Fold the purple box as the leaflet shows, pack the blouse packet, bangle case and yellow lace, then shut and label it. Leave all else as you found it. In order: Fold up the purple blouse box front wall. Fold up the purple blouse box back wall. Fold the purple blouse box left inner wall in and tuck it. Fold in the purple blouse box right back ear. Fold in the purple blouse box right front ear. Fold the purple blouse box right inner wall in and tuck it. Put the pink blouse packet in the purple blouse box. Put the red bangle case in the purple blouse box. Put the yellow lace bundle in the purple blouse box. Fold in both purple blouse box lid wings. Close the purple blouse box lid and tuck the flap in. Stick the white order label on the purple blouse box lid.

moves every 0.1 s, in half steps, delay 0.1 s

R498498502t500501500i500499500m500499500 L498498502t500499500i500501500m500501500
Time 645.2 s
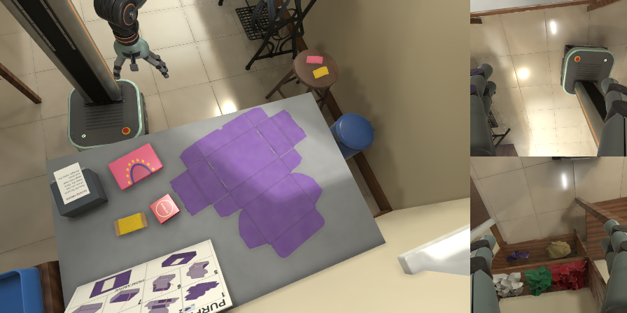C570 R299692323500600500598500518126t500425646i512574647m488574647e285653399 L443672378500600500402500482126t500575645i512426647m488426647e472605451

R509492496499500496500t500509500i500491500m500491500 L487496494494510501500t500491500i500509500m500509500
R528480486500502490500t500512500i500488500m500488500 L470492481486526503500t500488500i500512500m500512500
R546468477501504485500t500511500i500489500m500489500 L450490471476542505500t500489500i500511500m500511500
R557462470502504481500t500508499i500490499m500490499 L433488462469554508500t500491500i500511500m500511500
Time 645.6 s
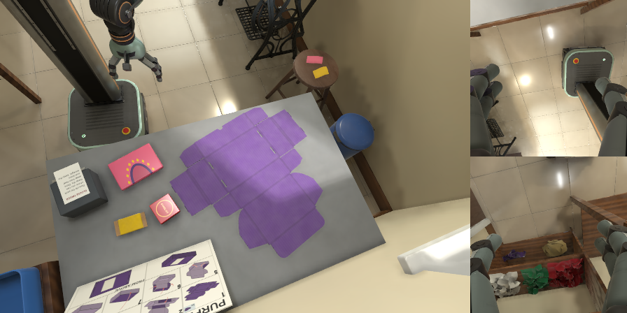C570 R304689321505600500598495517112t500435646i512564647m488564647e287652397 L439671375498600493400497495113t500566646i512436647m488436647e470607452

R563458467502504479500t500507500i500489500m500489500 L426486457467560507500t500493500i500511500m500511500
R567454467502504477500t500506500i500489500m500489500 L422482456465562507500t500494500i500511500m500511500
R569450466502504477500t500506500i500488500m500488500 L421480458462562505500t500494500i500511500m500511500
R570450464502504477500t500507500i500489500m500489500 L421480462462560503500t500494500i500511500m500511500
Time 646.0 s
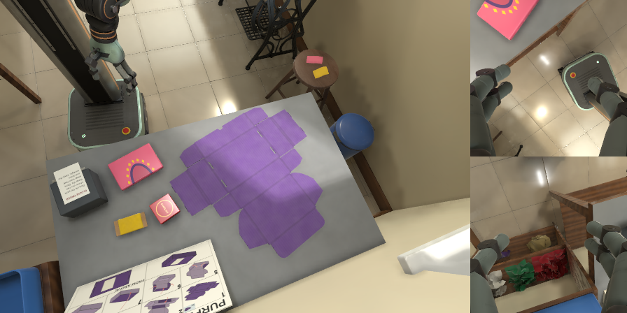C570 R319679313520598502597480514091t500443646i512552647m488552647e293649387 L423668364484595472409497541092t500557646i512448647m488448647e461621454

R570450464501504475500t500508500i500489500m500489500 L417478463460560502500t500493500i500511500m500511500
R568452464501504475500t500508500i500488500m500488500 L419478463457560500500t500492500i500511500m500511500
R570450464501504475500t500508500i500488500m500488500 L418476465455558499500t500491500i500512500m500512500
R568450464504504477500t500509500i500488500m500488500 L419474469455556497500t500491500i500512500m500512500
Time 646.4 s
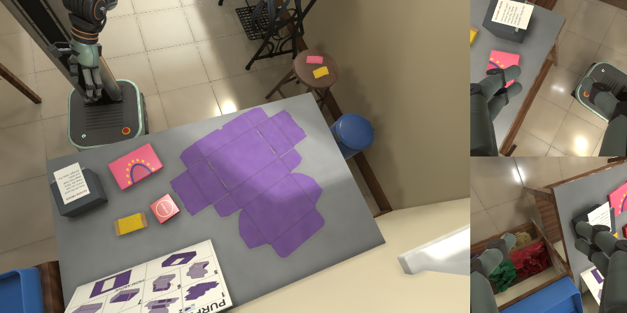C570 R336669305537593502592463510069t500452646i512538647m488538647e299644378 L405663355467583455436515575071t500549646i512461647m488461647e444637455

R568452464504504477500t500509500i500488500m500488500 L417472471452554493500t500491500i500512500m500512500
R570450464501506475500t500509500i500495500m500495500 L413470474449554492500t500491500i500513500m500513500
R567452467502504477500t500512500i500495500m500495500 L414468478449550492500t500489500i500506500m500506500
R563452469502504479500t500512500 L413466480447548490500t500488500i500506500m500506500
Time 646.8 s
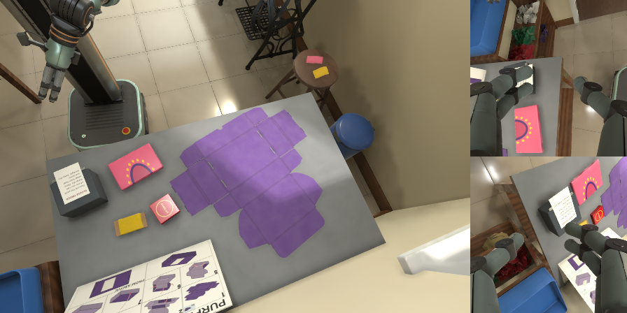C570 R352658297553585503585447506048t500462646i512527647m488527647e304638369 L386657348450566444470547583047t500538646i512475647m488475647e418649454

R556458473500504482500t500502500 L422468485453542489500t500487500
R546464477501504484500t500506498i500493498m500493498 L433470491459534490500t500497499i500504499m500504499
R532476486500502488500t500505500i500499500m500499500 L456480496472522493500t500491497i500509498m500509498
R511490496t500508498i500495499m500495499 L484492501489510498500t500496499i500502499m500502499
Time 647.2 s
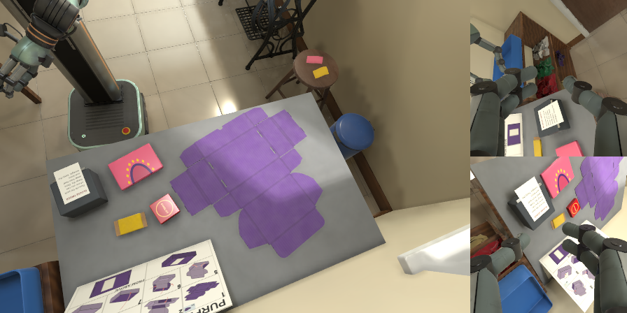C570 R364650291563577503577437503035t500470645i512523646m488523646e308631362 L370650345438551441496574567031t500527646i512479647m488479647e389651450

Rt500513497i500492498m500492498 Lt500489497i500505498m500505498
Rt500501500i500502500m500502500 Lt500499501i500496501m500496501
hold
Rt500494502
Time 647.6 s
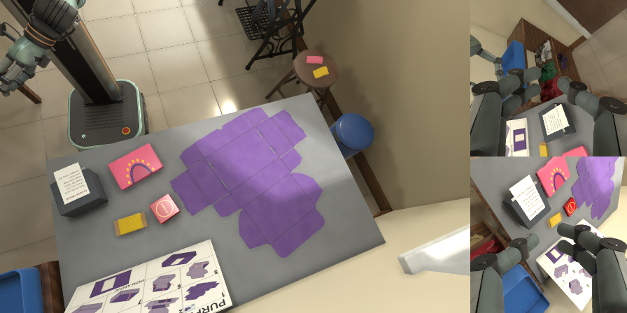C570 R365649290564577503576436504023t500479644i512520645m488520645e308631362 L369649345436550441498575566021t500520644i512482646m488482646e387651450

hold
R497498505 L496496503
hold
hold
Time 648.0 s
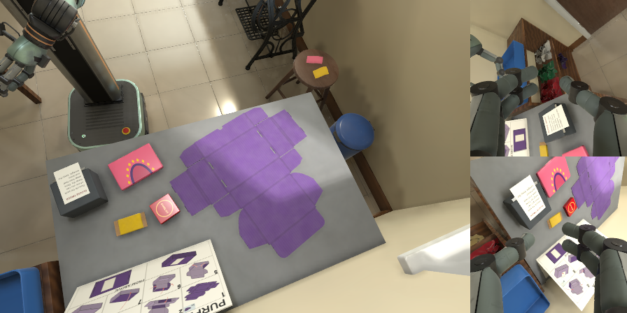C570 R364649291564577503576436504032t500475645i512524646m488524646e308631362 L369649345436550441498575566026t500522645i512479647m488479647e386651450

hold
hold
B501505502
B504513506
B506521510
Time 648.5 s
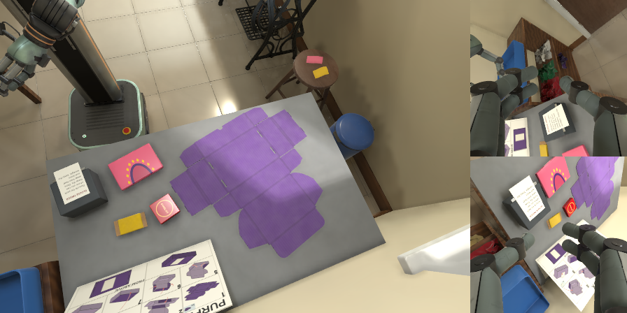C570 R366649291565576503576435504032t500474645i512524646m488524646e309631362 L370649345437550441498575566026t500522645i512479647m488479647e387651450

B508529513
B510537517
B512544520
B513550523
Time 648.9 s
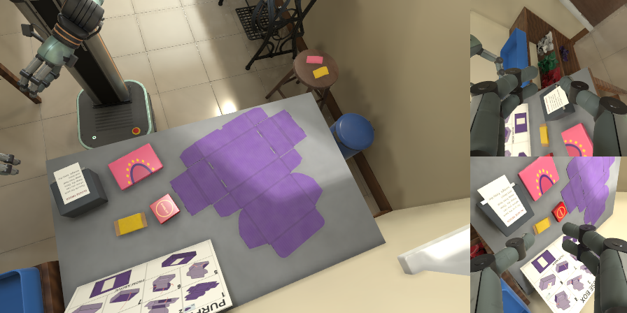C570 R387649291564576506576436507032t500474645i512524646m488524646e325631360 L389649345440550438495575566026t500522645i512479647m488479647e400651451

B515556525
R503498504 B516559527
B516561529
B517566531
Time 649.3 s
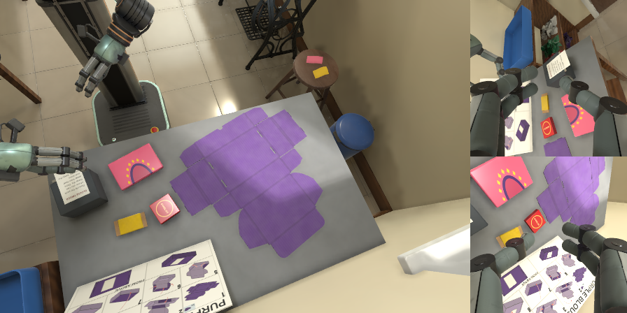C570 R425649294563576511575436513032t500474645i512524646m488524646e355631357 L423649348445550434490575565026t500522645i512479647m488479647e423651453

B517566530
B517566530
B517565530
B516563529
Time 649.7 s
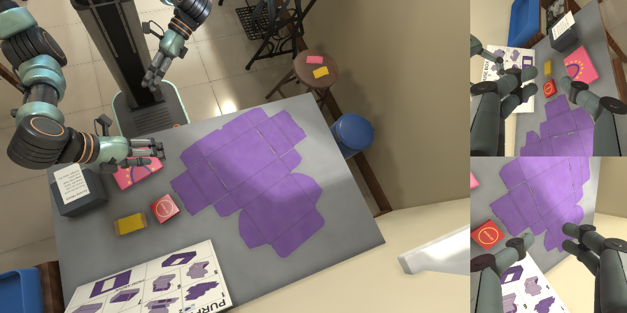C570 R469649301562577517574436521032t500474645i512524646m488524646e394631358 L462649355451550429484575564026t500522645i512479647m488479647e451651460

B516560528
B515557526
B514553525
B512547522
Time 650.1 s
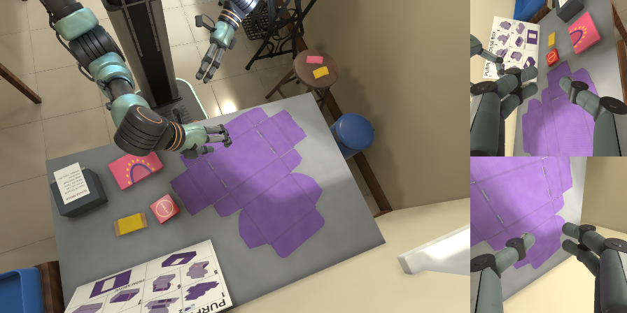C570 R507649311560577522572436527032t500474645i512524646m488524646e428631361 L495649364457550425479575562026t500522645i512479647m488479647e477651468

B511539518
R492496500 B509533515
B507524511
L492498500 B505516508
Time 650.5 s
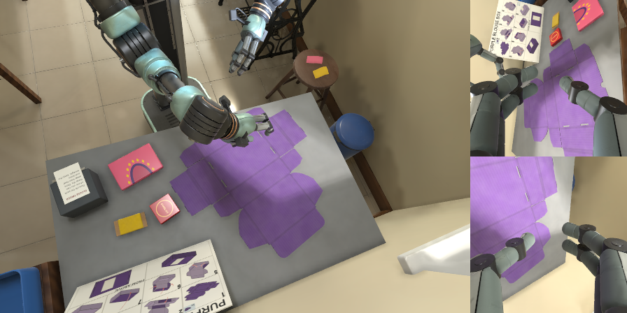C570 R532649319559577525571436531032t500474645i512524646m488524646e452631366 L517649371461550422475575561026t500522645i512479647m488479647e494651475

B502508504
hold
hold
hold
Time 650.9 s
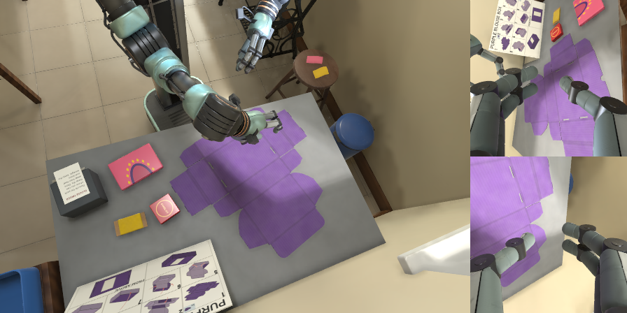C570 R535649321559577526570436531032t500474645i512524646m488524646e457631367 L520649373462550422475575561026t500522645i512479647m488479647e498651477

hold
hold
hold
R498504502e500506498 L498504502e502506500
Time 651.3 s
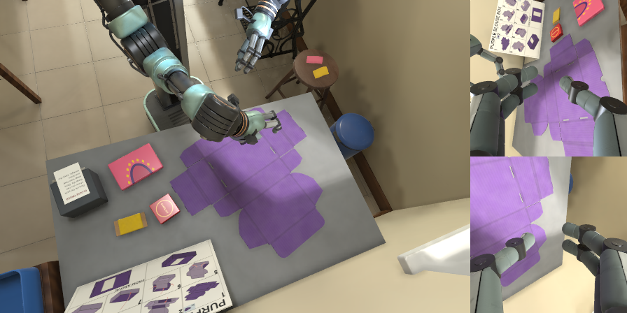C570 R535649321559577526570436531032t500474645i512524646m488524646e457631367 L520649373462550422475575561026t500522645i512479647m488479647e498651477

R496514503e500516498 L496514503e502518500
R496526503e500528498 L496526503e502530498
R498534500e500536498 L498536500e502538498
R500544500e500542498 L500546500e500542500
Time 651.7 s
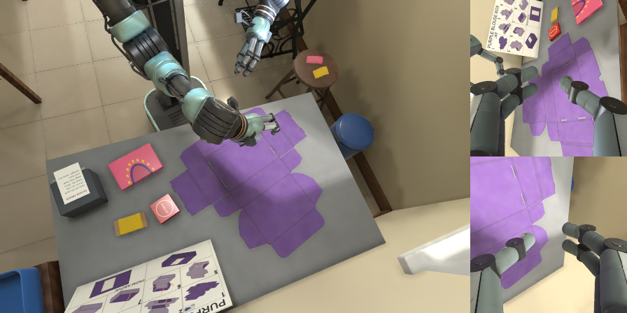C570 R535654321559577526570436531032t500474645i512524646m488524646e457634367 L520654373462550422475575561026t500522645i512479647m488479647e498654477

R498552500e498544500 L500552502e501542504
R498548502e498544500 L498546502e500542502
R498538502e500540500 L496538503e500540498
R498536502e502538498 L498536502e502540498
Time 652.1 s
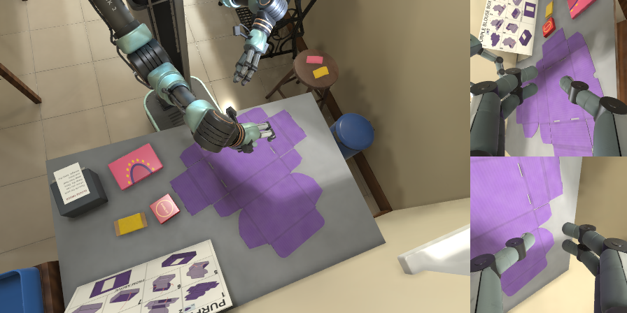C570 R535665321559577526570436531032t500474645i512524646m488524646e457644367 L520665373462550422475575561026t500522645i512479647m488479647e498663478

R498538502e500540498 L498540502e502542498
R498540502e500540498 L498540500e502542498
R498536502e500538498 L498538500e502540498
R498538502e500538498 L498538502e502540500
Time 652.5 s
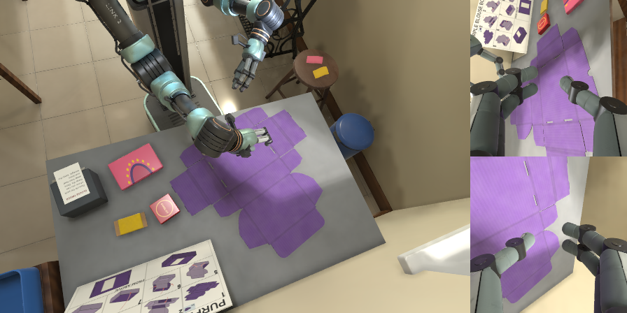C570 R535674321559577526570436531032t500474645i512524646m488524646e457653367 L520674373462550422475575561026t500522645i512479647m488479647e498672478

R498538502e502540498 L498538502e502542498
R498536502e502538498 L500536502e501542496
R500536500e502540498 L500538500e504542497
R500540500e500538498 L498540500e502540498
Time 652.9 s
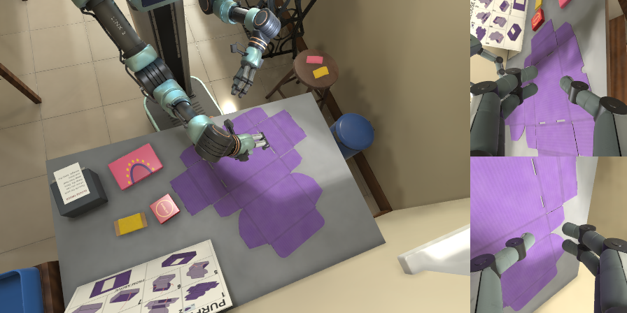C570 R535683321559577526570436531032t500474645i512524646m488524646e457662367 L520683373462550422475575561026t500522645i512479647m488479647e498681478

R498538502e500538498 L498538502e500540498
R496538503e500540498 L498538502e502540500
R498538502e500540498 L498538502e502542500
R498538500e500540498 L498538502e502542498
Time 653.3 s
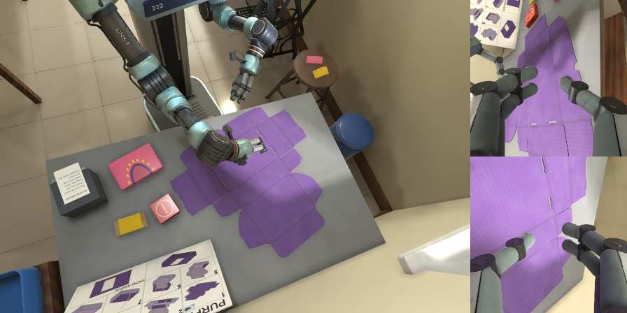C570 R535692321559577526570436531032t500474645i512524646m488524646e457671367 L520692373462550422475575561026t500522645i512479647m488479647e498690478

R500534500e502538498 L498536500e501542496
R500528500e504536497 L498528500e503542493
R498518502e502528498 L498518502e503534493
R498506502 L500508502
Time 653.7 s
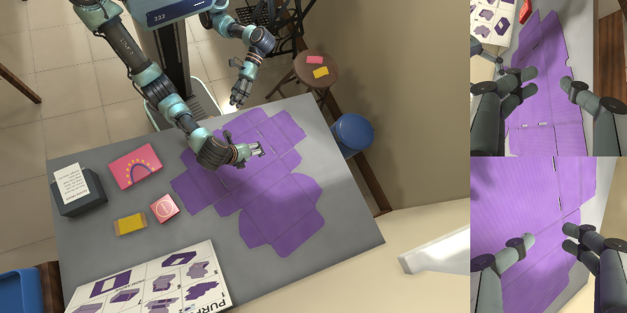C570 R535699321559577526570436531032t500474645i512524646m488524646e457680367 L520699373462550422475575561026t500522645i512479647m488479647e498699477

hold
hold
hold
hold
R500526500 L503538493
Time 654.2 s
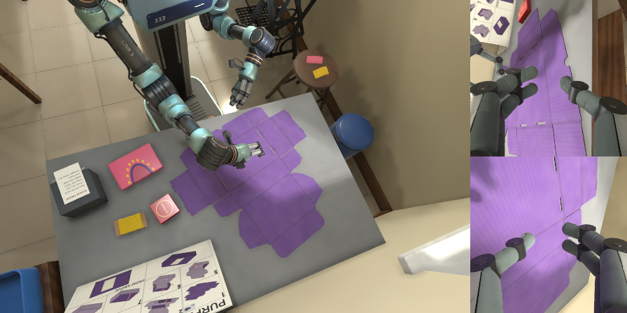C570 R535699321559577526570436531032t500474645i512524646m488524646e457681367 L520700373462550422475575561026t500522645i512479647m488479647e498701477

R502550500 L509576486
R504560499 L512576488
R504556497 L509558492
R502548500 L508532490
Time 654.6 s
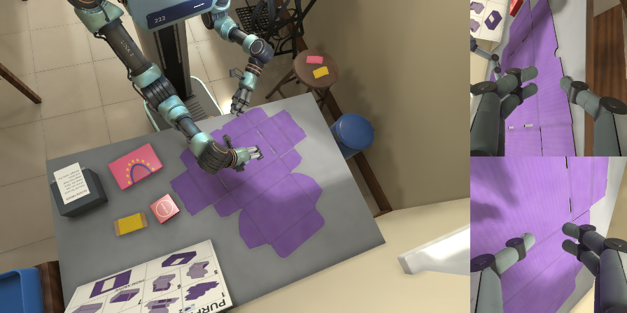C570 R536708320559577526570436531033t500474645i512524646m488524646e456683368 L522712370462550422475575561026t500522645i512479647m488479647e501701480

R498538502 L508508488
R498534500 L508502488
R500540502 L509500486t500503501
R503534504t500491503 L508490488
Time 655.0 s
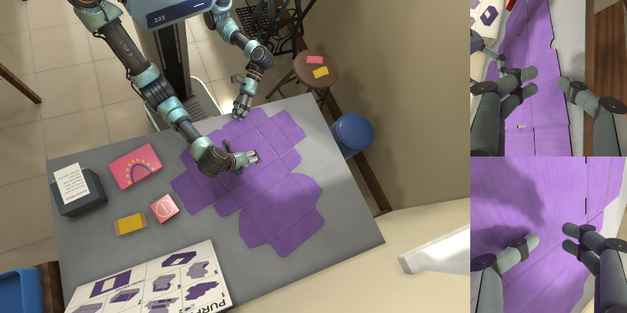C570 R536716320559576525570436532025t500482642i512524646m488524646e455684368 L523716368462550422475575561024t500520645i512479647m488479647e503702479

Rt500485506 L507480495t500503501
Rt500480507 L505474495
Rt500477508 L507470493
Rt500474509 L510466488t500499500
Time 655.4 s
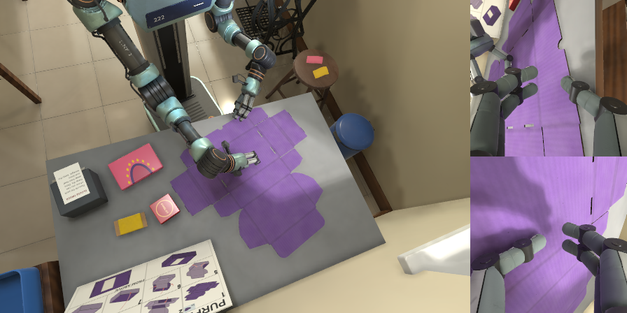C570 R535718319559577525570436532019t500488640i512524646m488524646e455684368 L525712367462550422475575561027t500523646i512479647m488479647e505703476

Rt500471509 L513462483
Rt500469508 L519460472
Rt500467507 L523462469
Rt500466506 L500478502
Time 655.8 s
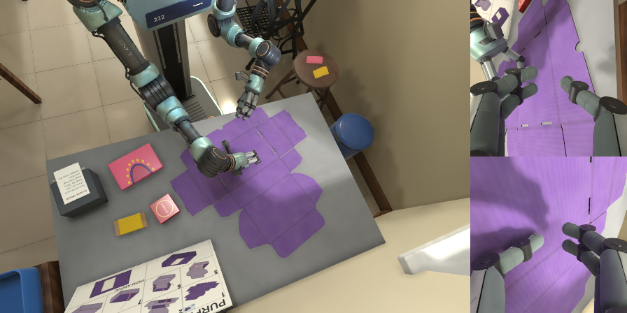C570 R536717320559577525570436532022t500485642i512524646m488524646e455684368 L527704363462550422475576561027t500523646i512479647m488479647e509704470

Rt500464506 L476500535
Rt500462506 L473528538
Rt500462506 L486550521
Rt500462505 L492562512
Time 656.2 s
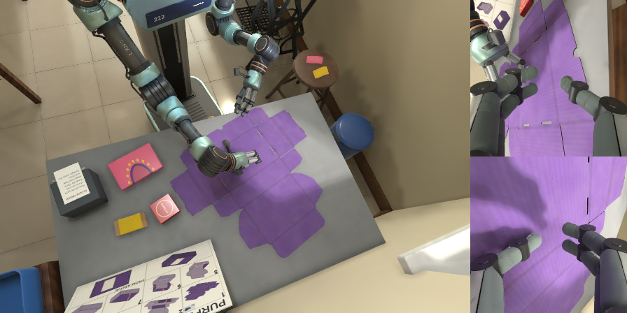C570 R536716320559577525569436532025t500482643i512524646m488524646e455683368 L524704368462550422475576561027t500523646i512479647m488479647e505703474

L497560505
Rt500462504 L513536483
Rt500461504 L525510462500502498500
L515476460498510492500
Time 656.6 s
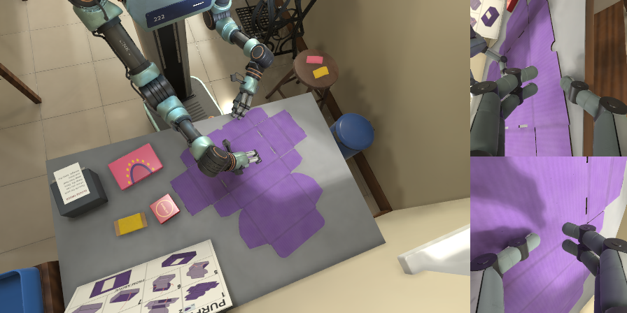C570 R536716320560576524569436532026t500481643i512524646m488524646e455683368 L524715368462550422475576560027t500523646i512479647m488479647e503702478

R499538504505500503500t500461503 L500452459495518485500
L495442444491524483500t500491498
Rt500461503 L500444429489526484500t500489497i500497500m500497500
L509460431489526486500t500499499
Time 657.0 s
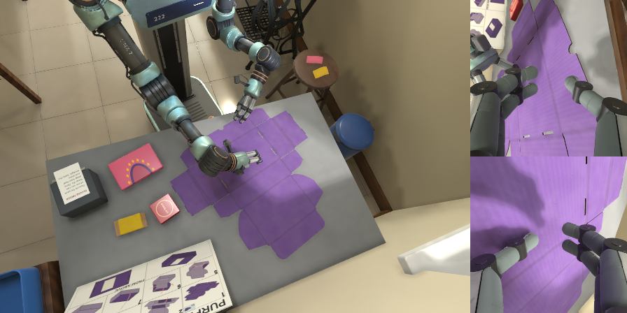C570 R537716319560577524569436532028t500479643i512524646m488524646e455683367 L524706360457551426489579560030t500526646i512479647m488479647e507704464

L518470433489526486500t500504500i500496500m500496500
L522486437493524483500t500505501i500496500m500496500
L521498443494522481500t500505501i500496500m500496500
L519506451494520481500t500505500i500496500m500496500
